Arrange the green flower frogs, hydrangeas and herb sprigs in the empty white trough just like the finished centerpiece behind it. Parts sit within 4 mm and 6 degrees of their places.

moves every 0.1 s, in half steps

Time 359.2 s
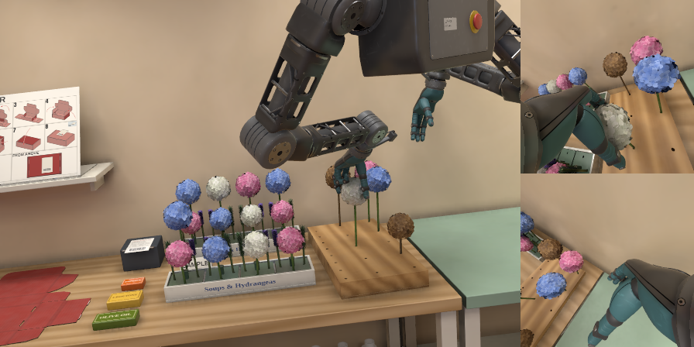C512 R625568659480584449482548586096t515488623i521606624m504606625r487607622e683540586 L558600618500600500551501414094t515508624i524398625m506399625r490460565e500544538

hold
hold
hold
Lr500501501
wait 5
Lr500499500
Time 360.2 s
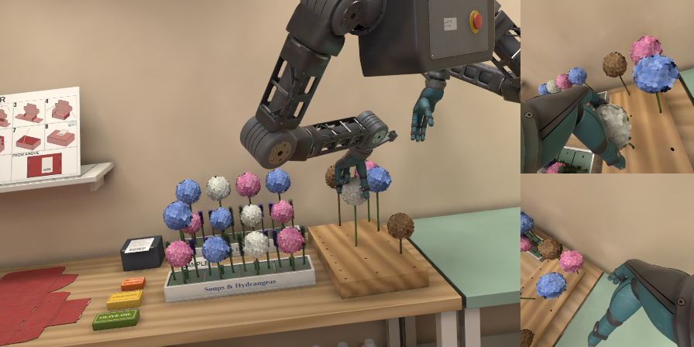C512 R625568659480584449482548586096t515488623i521606624m504606625r487607622e683540586 L559600618500600500551501414094t515508624i524398625m506399625r490461567e500544538

Lt500491500i500508500m500508500r500499499
Lt500487500i500512500m500512500
Lt500488500i500511500m500512500
Lt500498500i500499500m500501500
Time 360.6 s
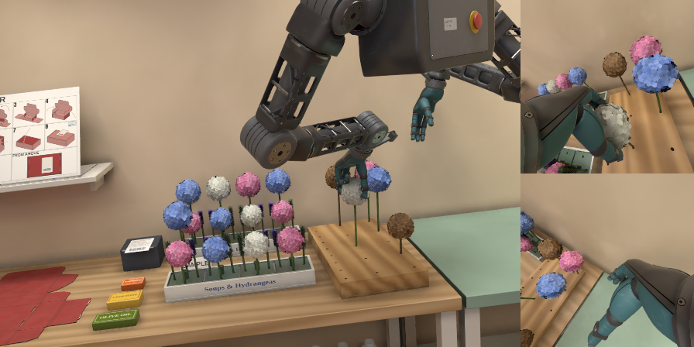C512 R625568659480584449482548586096t515488623i521606624m504606625r487607622e683540586 L559600618500600500551501414075t515499624i524409626m506409625r490459566e500544538

Lt501484501i499504501m500505500r500500499
Lt502465498i499514501m500514499r500500497
Lt503451492i499523500m500522497
Lm500522496r500500497
L500494502t503454489i498525498m499524495r500500497
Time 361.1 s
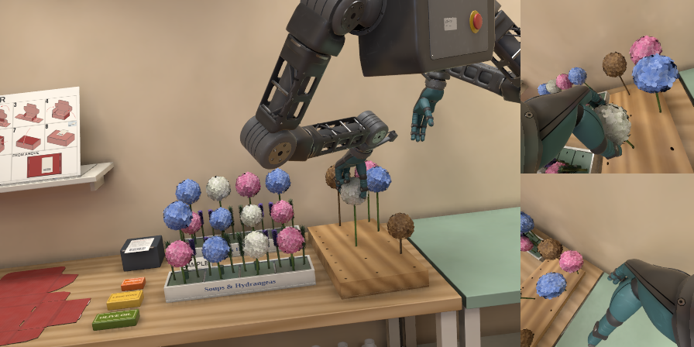C512 R625568659480584449482548586096t515488623i521606624m504606625r487607622e683540586 L559600618500600500551500414066t515492625i524410626m507411626r490459563e500544538

L500474502m499524495
L500454502t502461491i499521498m499520496r500500497
L498444500t501472494i500515499m500514497
L496444499t500482498i501509500m500509499r500499497
